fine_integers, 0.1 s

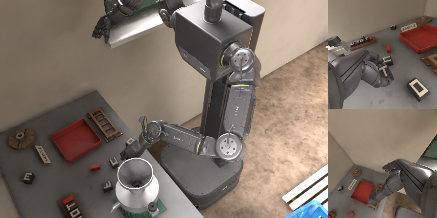R 430 -207 458, 62 23 -75, 3 -96 -26, 81, tips 13 -10 103, 18 89 104, 3 90 105, -11 90 102, -24 88 86. L 508 51 56, 6 -41 -91, -99 -13 0, 35, tips 13 -14 104, 20 -62 105, 6 -62 105, -8 -34 49, -18 -33 44. Base. Camera 834 752 1170, -40 -54 -74, -80 59 0
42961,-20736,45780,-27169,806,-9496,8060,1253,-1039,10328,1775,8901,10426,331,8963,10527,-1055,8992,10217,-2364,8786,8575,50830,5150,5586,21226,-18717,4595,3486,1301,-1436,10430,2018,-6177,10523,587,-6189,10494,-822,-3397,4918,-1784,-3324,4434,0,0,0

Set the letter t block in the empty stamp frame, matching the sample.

42949,-20778,45775,-27163,812,-9479,8060,1252,-1034,10329,1776,8898,10428,330,8961,10528,-1056,8989,10218,-2364,8784,8576,50690,-419,7740,20809,-18914,5022,2045,1397,-3241,9977,1910,-5180,10331,540,-5206,10219,-824,-3479,4783,-1781,-3405,4380,-16,20,2
